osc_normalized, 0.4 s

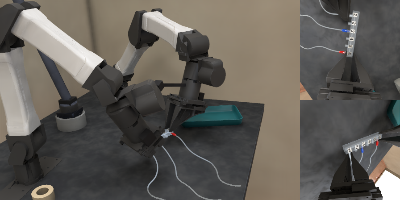R 332 -160 38, 27 42 -87, 50 71 50, 5. L 372 -64 60, -20 -29 -94, -79 61 -2, 17. Camera 593 -820 447, -32 88 -36, 95 31 -7

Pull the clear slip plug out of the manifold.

[0.014, 0.011, 0.014, 0.300, -0.216, -0.020, 1.00, 0.011, 0.012, 0.008, -0.010, 0.006, 0.001, 0.81]
